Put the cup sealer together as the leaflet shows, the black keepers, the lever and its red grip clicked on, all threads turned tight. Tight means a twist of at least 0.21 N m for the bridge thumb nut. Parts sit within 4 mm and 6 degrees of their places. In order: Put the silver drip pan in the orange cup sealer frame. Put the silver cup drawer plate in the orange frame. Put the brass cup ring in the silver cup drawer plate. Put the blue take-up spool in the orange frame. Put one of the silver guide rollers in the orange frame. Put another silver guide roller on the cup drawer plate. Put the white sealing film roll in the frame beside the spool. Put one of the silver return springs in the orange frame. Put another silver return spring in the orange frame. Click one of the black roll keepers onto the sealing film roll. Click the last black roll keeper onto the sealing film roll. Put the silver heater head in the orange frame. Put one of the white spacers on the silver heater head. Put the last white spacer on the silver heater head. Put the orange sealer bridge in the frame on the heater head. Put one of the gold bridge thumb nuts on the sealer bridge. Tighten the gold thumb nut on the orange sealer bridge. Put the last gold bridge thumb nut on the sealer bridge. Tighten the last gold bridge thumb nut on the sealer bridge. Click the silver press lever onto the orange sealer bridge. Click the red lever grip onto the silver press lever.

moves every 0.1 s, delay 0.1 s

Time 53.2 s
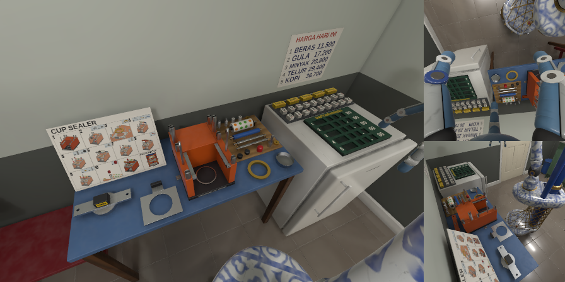C546 R614576323500600500405500530142t500418647i571541647m429541647e561533265

hold
R498502503t500506500i495497500m505497500
R495505508500499500500t500512500i490494500m510494500
R490515517500498500500t500511500i490494500m510494500
R486529526501497500500t500509499i491495499m509495499
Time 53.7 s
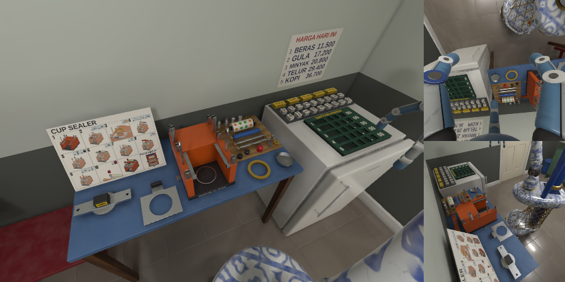C546 R613578326500600500404500529129t500427647i563536647m437536647e561533266

R485538531501496500500t500506500i491495500m509495500
R485541533501495499500t500505500i496498500m504498500
R486542534501494499500t500506500i496498500m504498500
R486543534502494500500t500498500i495497500m505497500
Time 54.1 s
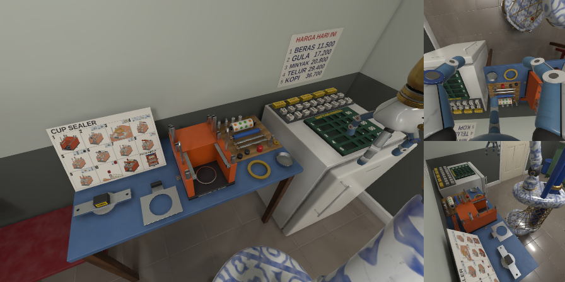C546 R606595339501600500403501523111t500436647i554531647m446531647e561534270

R488542534502494500500t500508501i482489499m518489499
R489542535502494499500t500501500i500499500m500499500
R489542536502494499500t500508500i496498500m504498500
R490542535502493499500t500499499i508505500m492505500
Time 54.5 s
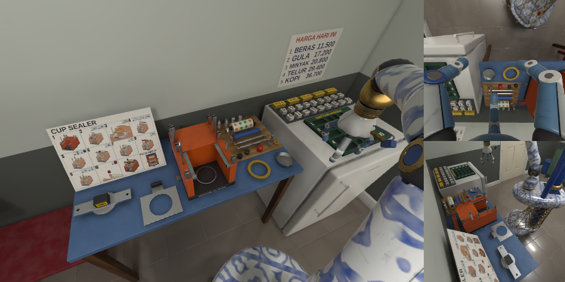C546 R602611353501600502401501515091t500441647i544525647m456525647e565538280

R491542535502493499500
R492542536502493499500
R493542537502494499500
R494542537502494499500
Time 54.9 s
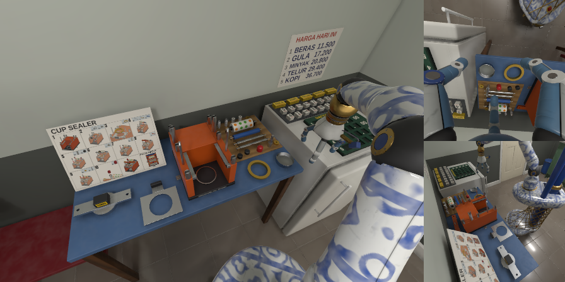C546 R597629368502600503400501504103t500440646i551529647m449529647e569546292

R495542537502494499500
R496543537502494499500
R497544536502494499500
R498544536502495499500
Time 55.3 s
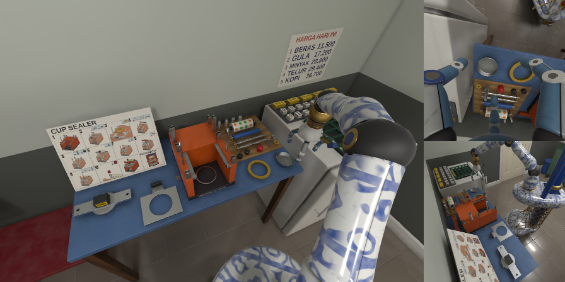C546 R594651386502600504400502494104t500440646i552530647m448530647e572560307

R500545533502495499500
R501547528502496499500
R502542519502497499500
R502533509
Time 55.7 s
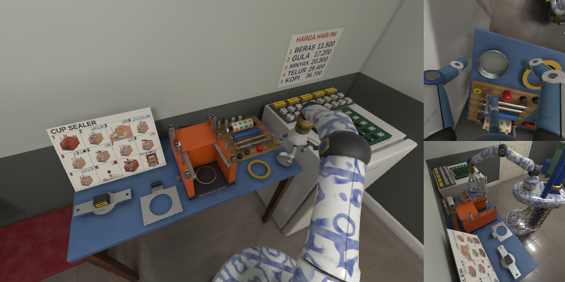C546 R594670399502600505401503488104t500440646i552530647m448530647e574579320

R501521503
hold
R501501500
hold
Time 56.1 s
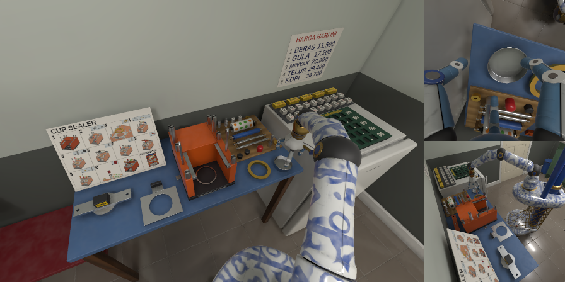C546 R594678401503600506401503487104t500440646i552530647m448530647e575586323

hold
hold
R499489498500511502500
R497479496500523505500
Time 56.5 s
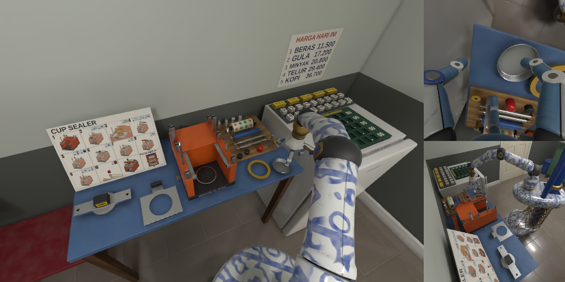C546 R595678401503600507401504487104t500440646i552530647m448530647e575585323

R494479491499530506500
R491486486498532506500
R491499486498530506500
R492512488498526505500
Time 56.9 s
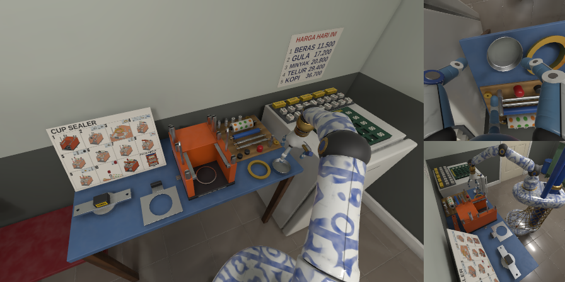C546 R591670396497600506406495534104t500440646i552530647m448530647e574578320

R496519494498517504500
R498519498499508502500
R499512500
hold
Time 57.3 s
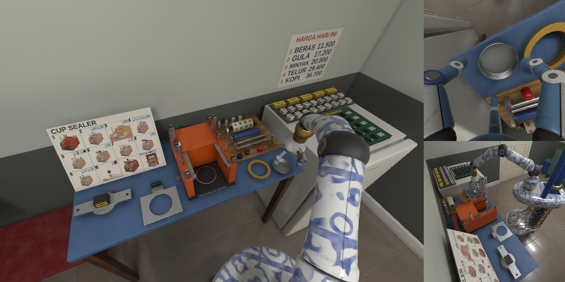C546 R590677394494600505416492553104t500440646i552530647m448530647e573579320

hold
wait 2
R499488499500495500500
R497479498499490500500
R495485494499489500500
